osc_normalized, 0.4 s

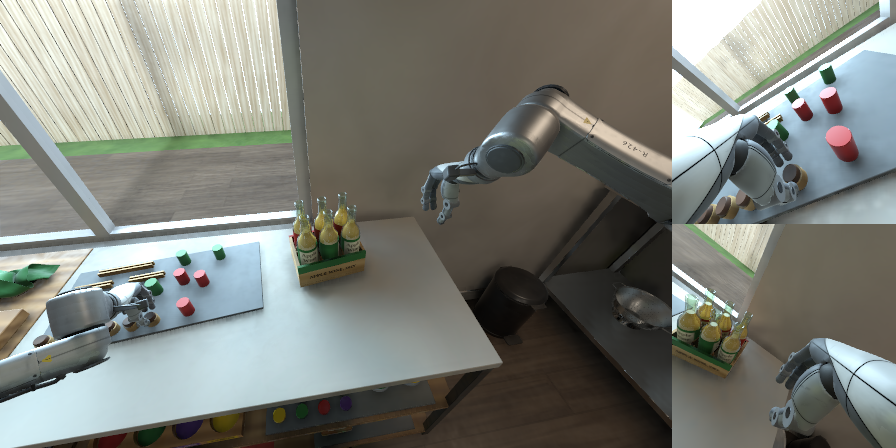R 605 -219 1132, 0 0 -100, 98 18 0, 35, tips 14 25 134, 26 76 136, 7 77 135, -11 44 71. L 505 519 852, 3 1 -100, -91 -42 -3, 31, tips 15 -27 134, 26 -73 136, 7 -73 136, -11 -44 71. Base. Camera 140 2 1487, 76 1 -65, 1 -100 0

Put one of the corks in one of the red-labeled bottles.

[0.000, 0.000, 0.000, 0.000, 0.000, 0.000, 0.33, 0.000, 0.000, 0.000, 0.000, 0.000, 0.000, 0.000, 0.000, 0.000, 0.000, 0.000, 0.000, -0.004, -0.003, -0.028, 0.000, 0.000, 0.000, 0.85, 0.005, -0.022, 0.000, 0.000, 0.019, 0.000, 0.000, 0.022, 0.000, 0.000, 0.000, 0.000, 0.000, 0.000, 0.000]
